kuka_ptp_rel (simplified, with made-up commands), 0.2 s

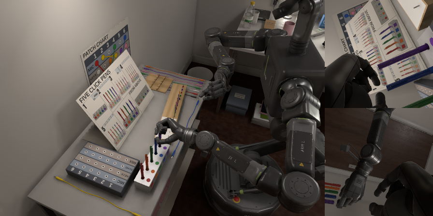R joints 80 29 -90 133 -8 -35 13, 371 133 1014, 80 56 -22, -49 82 28, 4, tips 15 33 124, 16 61 125, 6 43 75, -10 40 66, -21 39 60. L joints 40 77 -44 118 28 -17 -28, 556 320 944, 92 24 -32, -26 97 -2, 5, tips 17 -32 107, 19 -61 108, 7 -43 73, -10 -40 63, -21 -39 58. Torso joints 228. Base. Camera 441 916 1695, 10 -71 -70, -99 -14 0

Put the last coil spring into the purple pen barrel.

R: GRIP(4.3)
L: PTP_REL {A1 5.30, A2 1.29, A3 -2.76, A4 0.59, A5 6.54, A6 -0.72, A7 -4.00}
L: GRIP(4.4)
L: SET_middle({middle_x -1.0, middle_y 0.1, middle_z 1.1})
L: SET_ring({ring_x 0.0, ring_y 0.1, ring_z 1.5})
